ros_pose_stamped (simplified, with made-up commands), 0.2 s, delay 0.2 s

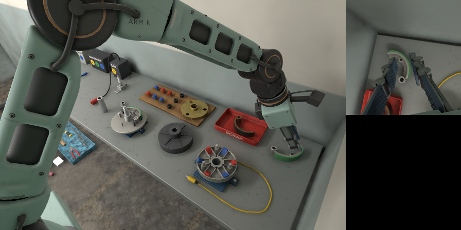R 641 -215 99, 32 -36 -88, -85 -53 -9, 28. Camera 164 -288 588, 47 57 -68, 71 -70 -10
pose: {position: {x: 0.6413, y: -0.2150, z: 0.0992}, orientation: {x: 0.842, y: -0.481, z: 0.233, w: 0.079}}
gripper: {position: 0.0283}

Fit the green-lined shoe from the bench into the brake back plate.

pose: {position: {x: 0.6416, y: -0.2152, z: 0.0763}, orientation: {x: 0.861, y: -0.432, z: 0.239, w: 0.119}}
